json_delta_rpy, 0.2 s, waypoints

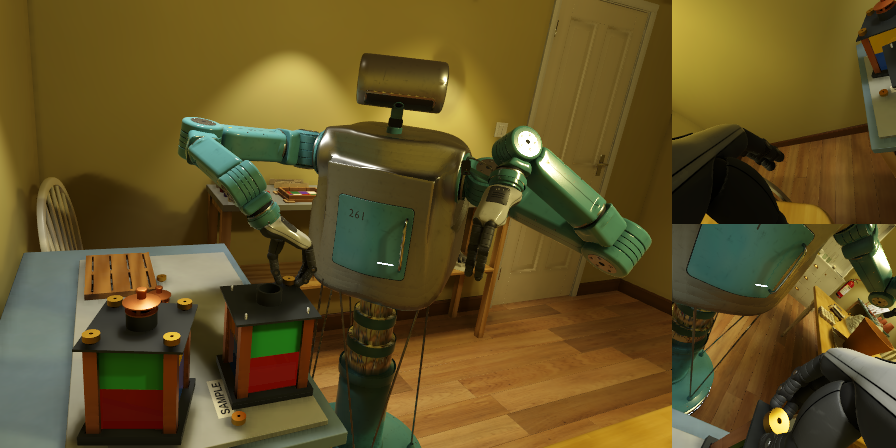R 426 -67 980, 0 0 -100, -57 82 -1, 23, tips 15 27 125, 23 66 125, 6 66 125. L 379 285 1100, 0 0 -100, -100 0 0, 96, tips 15 12 123, 21 -106 124, 4 -106 125. Base. Camera 1226 361 1384, -88 -37 -29, -42 90 11

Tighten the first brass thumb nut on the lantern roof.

{"right": {"rotation": {"roll": 0.0, "pitch": 0.0, "yaw": 27.5}, "thumb": {"thumb_x": -0.2, "thumb_y": 0.2, "thumb_z": 0.0}, "index": {"index_x": 0.0, "index_y": 0.5, "index_z": 0.0}, "middle": {"middle_x": 0.0, "middle_y": -0.1, "middle_z": 0.0}}, "left": {"position": {"x": 0.3, "y": -0.1, "z": -0.2}}}
